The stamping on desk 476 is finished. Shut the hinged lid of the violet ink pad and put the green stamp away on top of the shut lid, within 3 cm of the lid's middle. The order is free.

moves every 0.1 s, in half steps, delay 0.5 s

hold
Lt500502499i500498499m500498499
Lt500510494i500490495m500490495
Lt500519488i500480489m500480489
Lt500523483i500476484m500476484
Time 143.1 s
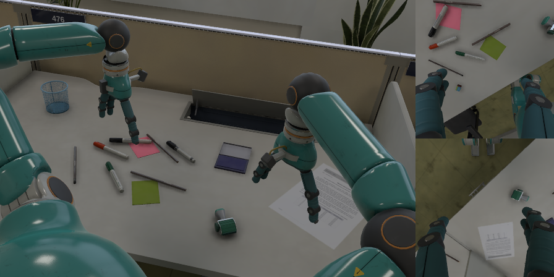C535 R552645409500600500437500578126t500425646i512574647m488574647e570600338 L457651473500600499563499422126t500575645i512426647m488426647e390596440

Lt500518485i500481486m500481486
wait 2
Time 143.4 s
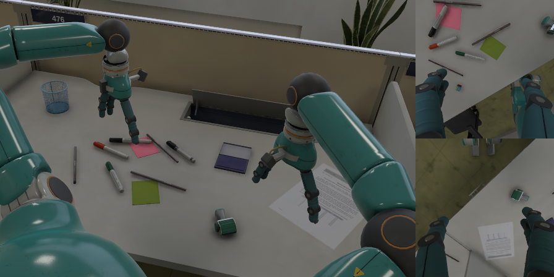C535 R552645409500600500437500578126t500425646i512574647m488574647e570600338 L457651473500600499563499422126t500576645i512425646m488425646e390596440

hold
L502500501
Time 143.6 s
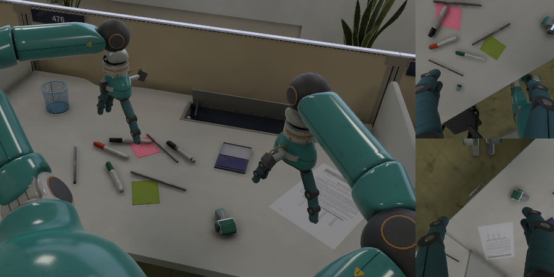C535 R552645409500600500437500578126t500425646i512574647m488574647e570600338 L457651473500600499563499422126t500588638i512413640m488413640e390596440

L510506506500504500500
L525512513500508500500
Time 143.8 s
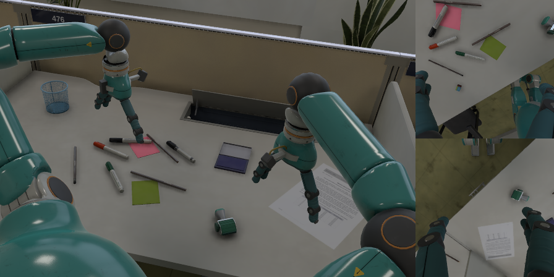C535 R552645409500600500437500578126t500425646i512574647m488574647e570600338 L457651473500600499563499422126t500600628i512401631m488401631e390596440

L545520522500516500500
L560526529500520500500
L553524528501518498500e543604587
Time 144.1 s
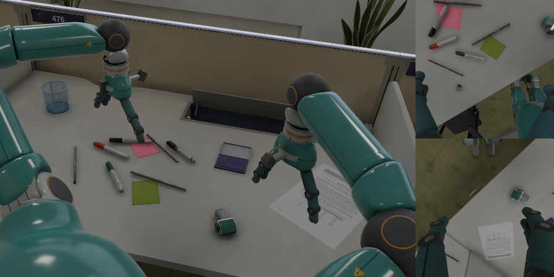C535 R552645409500600500437500578126t500425646i512574647m488574647e570600338 L457651473500600499563499422126t500602626i512400630m488400630e390596440

L535518523501512498500e542632581
L530514520501510498500e555626568
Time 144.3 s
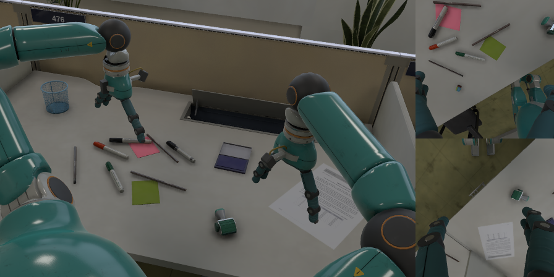C535 R551645409500600500437500578126t500425646i512574647m488574647e570600338 L458651473500600499562499422126t500602626i512400630m488400630e390597441

L534514518501510498500e555586545
L536516517500512500500e546542525
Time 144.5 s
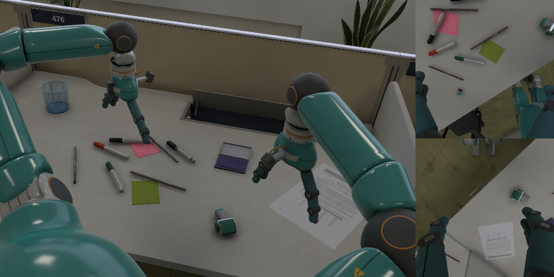C535 R552645409500600500437500578126t500425646i512574647m488574647e570600338 L462653475500600499558499418126t500602626i512400630m488400630e393601447

L551524524500518500500e550530521
Re500500500 L572532536501526498500e568524522
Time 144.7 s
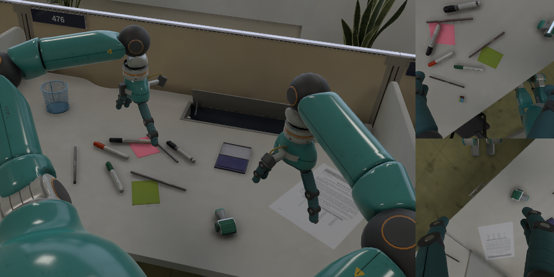C535 R552645409500600500437500578126t500425646i512574647m488574647e570600338 L468656478500600499552499414126t500602626i512400630m488400630e398612456

Re501502498 L585538542501530498500e576514520
L586540543501530498500e577506516
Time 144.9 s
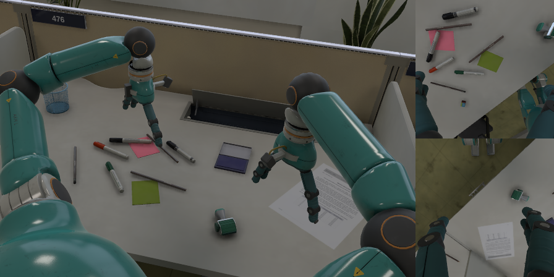C535 R551645409500600500437500578126t500425646i512574647m488574647e570600338 L471657481501600499548499412126t500602626i512400630m488400630e404626464

L585540544501528498500e575496511
L584540543501528498500e574496505
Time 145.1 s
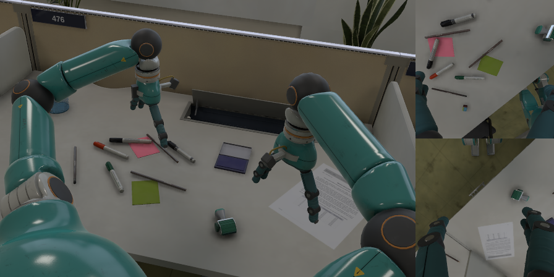C535 R552645409500600500437500578126t500425646i512574647m488574647e570600338 L476659483501600499544499410126t500602626i512400630m488400630e409632467

L584542543502530497500e576502502
L583546545502530497500
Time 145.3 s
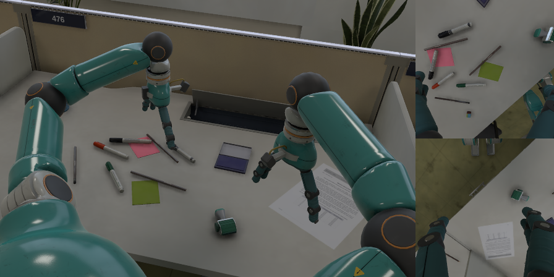C535 R551645409500600500437500578126t500425646i512574647m488574647e570600338 L483662486501600499536499407126t500602626i512400630m488400630e416634470

L581550544502530497500
L580552541502530497500
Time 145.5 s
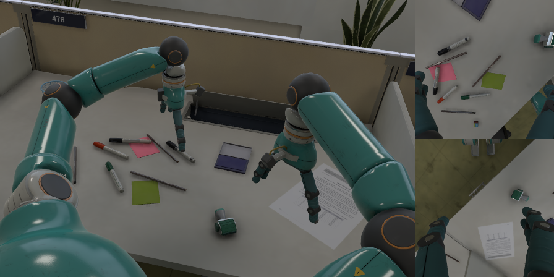C535 R552645409500600500437500578126t500425646i512574647m488574647e570600338 L493667491501600499525499403126t500602626i512400630m488400630e425635471

L572554536502526497500
L562554533501524498500
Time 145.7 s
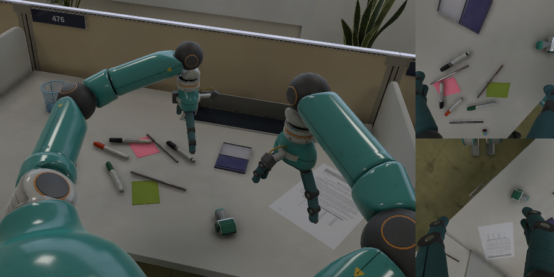C535 R552645409500600500437500578126t500425646i512574647m488574647e570600338 L502671496501600499514499401126t500602626i512400630m488400630e434635472

L543546526501518498500
L527534517502512497500
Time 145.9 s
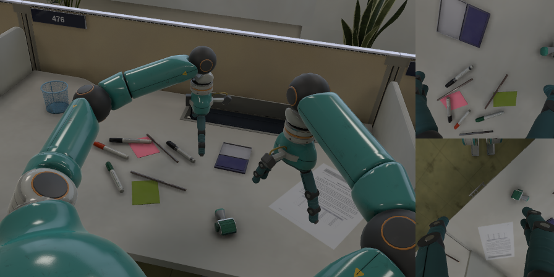C535 R552645409500600500437500578126t500425646i512574647m488574647e570600338 L511676500502600499503499400126t500602626i512400630m488400630e443636472

L513518510503506499500
hold
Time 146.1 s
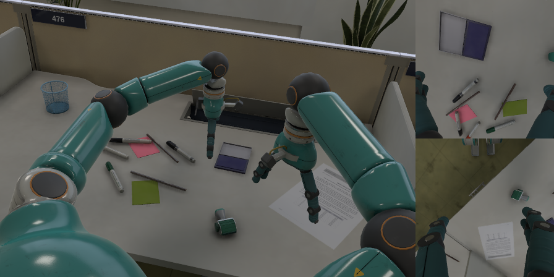C535 R552645409500600500437500578126t500425646i512574647m488574647e570600338 L520681505503600499491499400126t500602626i512400630m488400630e454638470

L502502501501500498500
hold
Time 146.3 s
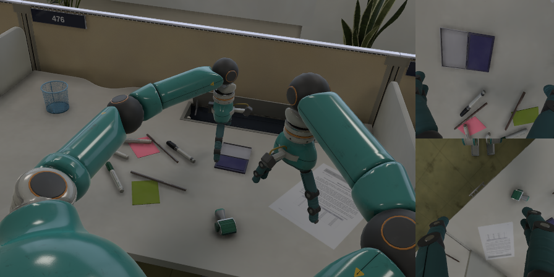C535 R552645409500600500437500578126t500425646i512574647m488574647e570600338 L526687508503600499482499402126t500602626i512400630m488400630e464640467

hold
L502514504499500497500
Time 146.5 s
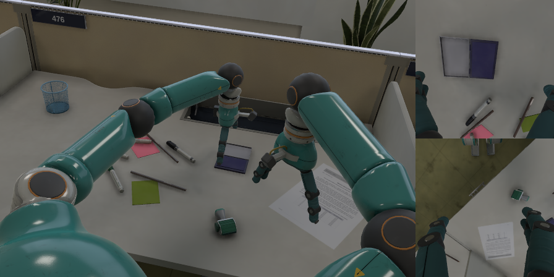C535 R552645409500600500437500578126t500425646i512574647m488574647e570600338 L530691510503600499477500403126t500602626i512400630m488400630e468641465

L506530509499500495500
L510550511496500491500
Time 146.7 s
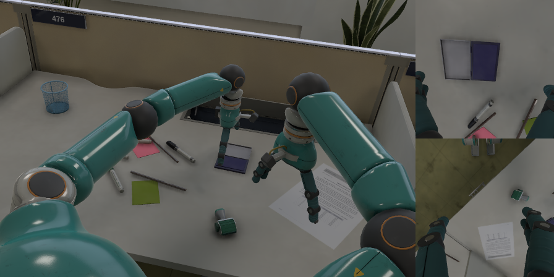C535 R552645409500600500437500578126t500425646i512574647m488574647e570600338 L530691510503600500476500403126t500602626i512400630m488400630e470641465

L513560513497500489500
L509560512
